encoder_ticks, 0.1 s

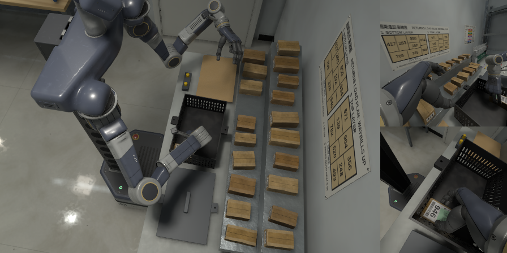R joints 43 56 -104 92 77 -73 -35, 330 -100 62, -25 -33 -91, -5 94 -33, 49, tips 15 15 124, 24 79 125, 6 79 125, -10 40 66, -21 39 59. L joints 38 30 1 93 78 -107 -24, 457 240 311, 0 -70 -71, -80 42 -42, 78, tips 14 0 124, 24 -93 126, 6 -93 126, -10 -40 66, -22 -39 60. Torso joints 654. Base. Camera 448 -649 1312, -8 47 -88, 98 18 0
2542,2681,862,3092,2922,1218,1653,49,15,15,124,24,79,125,6,79,125,-10,40,66,-21,39,59,2479,2388,2058,3107,2935,835,1780,78,14,0,124,24,-93,126,6,-93,126,-10,-40,66,-22,-39,60,654,0,0,2048

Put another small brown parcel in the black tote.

2528,2686,875,3099,2925,1210,1668,49,15,15,124,24,79,125,6,79,126,-10,40,66,-21,39,59,2478,2385,2058,3109,2935,835,1780,91,15,6,124,24,-100,126,6,-100,126,-10,-40,66,-21,-39,60,654,0,0,2048
